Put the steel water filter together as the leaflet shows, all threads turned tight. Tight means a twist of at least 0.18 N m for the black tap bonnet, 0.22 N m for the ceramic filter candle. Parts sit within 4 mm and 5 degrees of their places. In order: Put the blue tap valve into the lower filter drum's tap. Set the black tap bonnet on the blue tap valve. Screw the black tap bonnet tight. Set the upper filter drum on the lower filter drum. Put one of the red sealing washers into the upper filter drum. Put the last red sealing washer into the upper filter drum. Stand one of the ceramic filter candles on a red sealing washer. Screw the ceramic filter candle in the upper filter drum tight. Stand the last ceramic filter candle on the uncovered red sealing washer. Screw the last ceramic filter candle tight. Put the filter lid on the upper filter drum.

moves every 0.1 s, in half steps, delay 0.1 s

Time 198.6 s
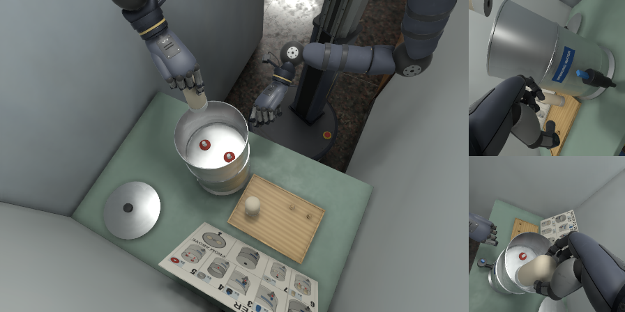C569 R462636348500600500564500423029t515516624i515575625m506545563r490543556l478542551e441613440 L510701355511585449580523555025t517481607i516425608m506456574r490460566l479461559e604656378

R498588438500484500500
R489604463501472502500
R487598487498474501500
R490580500498484501500
R495560504498492501500
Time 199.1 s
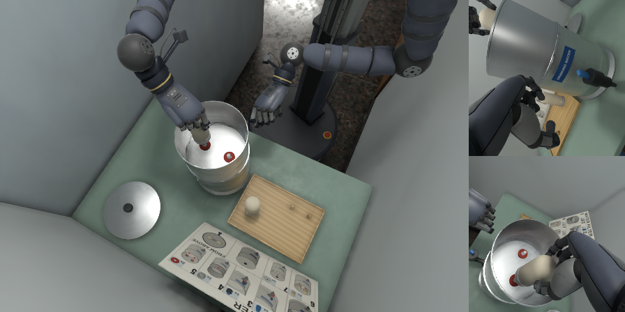C569 R460660336500600501576500435029t515516624i515575625m506545563r490543556l478542551e451616427 L510701354511585449580523555025t517481607i516425608m506456574r490460566l479461559e604656378

R501540502
R502518499
R500506500
hold
hold
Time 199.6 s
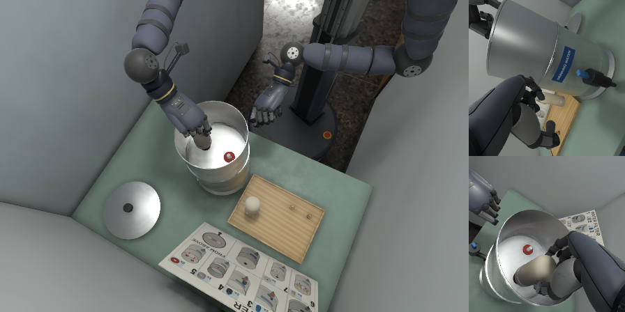C569 R460668337500600500577500436029t515516624i515575625m506545563r490543556l478542551e454619426 L510701354511585449580523555025t517481607i516425608m506456574r490460566l479461559e604656378

hold
hold
R501506502
R500514503
R500516503
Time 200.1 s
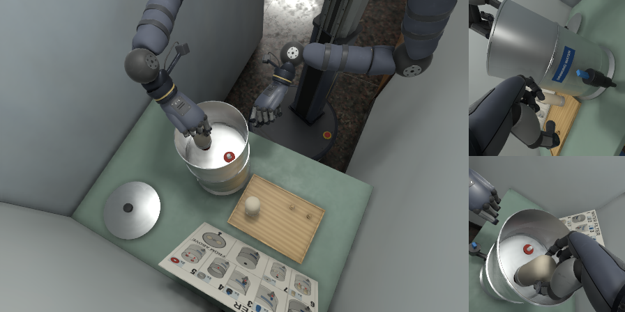C569 R460669337500600500577500436029t515516624i515575625m506545563r490543556l478542551e454619427 L510701354511585449580523555025t517481607i516425608m506456574r490460566l479461559e604656378

R500514500
R500514500
R501512502
R501506502
hold
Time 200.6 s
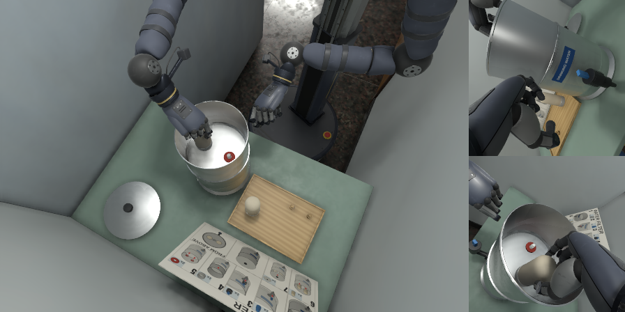C569 R460673337500600500577500436029t515516624i515575625m506545563r490543556l478542551e455621427 L510701354511585449580523555025t517481607i516425608m506456574r490460566l479461559e604656378

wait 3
R501500502
hold
hold
R503498500500538500500
R504496499500576500500
R502496499500590500500
R499496498500592500500
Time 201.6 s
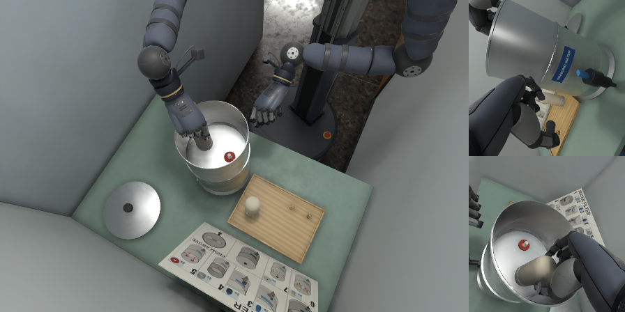C569 R460673337500600501550501413029t514516624i515574625m506545563r490543556l478542551e453625433 L510701354511585449580523555025t517481607i516425608m506456574r490460566l479461559e604656378

R496496498500592500500t504523496
R496496498500594500500
R498498501500598500500
R501498502501602502500
R502498503501606502500e559526462
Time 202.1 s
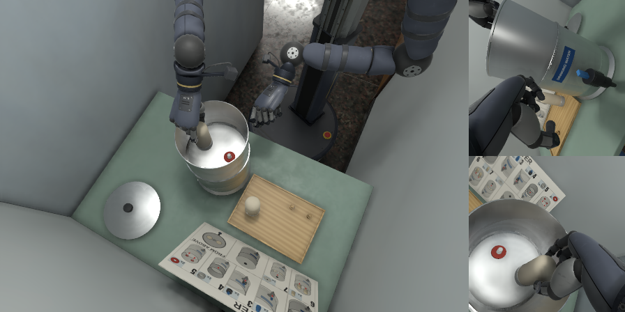C569 R460673337501600500465501406029t515516624i515574625m506545563r490543556l478542551e458634440 L510701354511585449580523555025t517481607i516425608m506456574r490460566l479461559e604656378

R505500504501608502500
R507500502503608500500e550490434
R508502501503606500500e524458420
R503502500503604500500e514436413
R500502500503598500500e517428414
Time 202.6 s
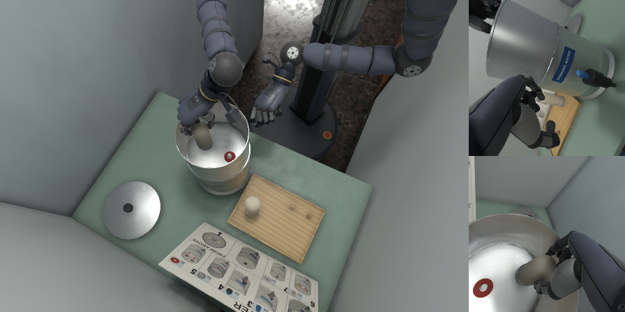C569 R460673338501600499403500477028t514517624i515575626m506545563r490543556l478542551e470634426 L510701355511585449580523555025t517481607i516425608m506456574r490460566l479461559e603657378

R500502500503562500500
hold
R500500500502504499500
hold
Lt500500499
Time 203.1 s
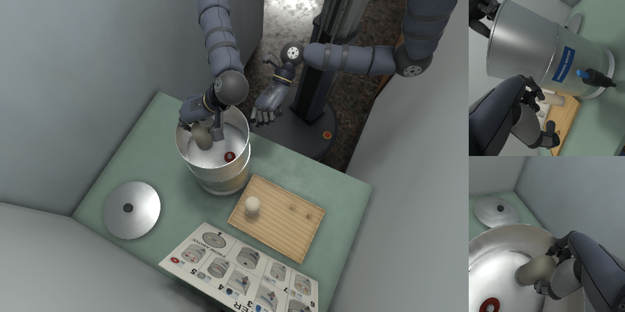C569 R460673338500600500401500513028t514516624i515575626m506545563r490543556l478542551e473625415 L510701355511585449580523555025t517481607i516425608m506456574r490460566l479461559e604657378

Lt500502503i500496505m500500504
Lt501509512i501487514m499495522
Lt501520517i503477516m498472543
Lt500526512i505476509m498449543
Lt500521504i505488503m499446525
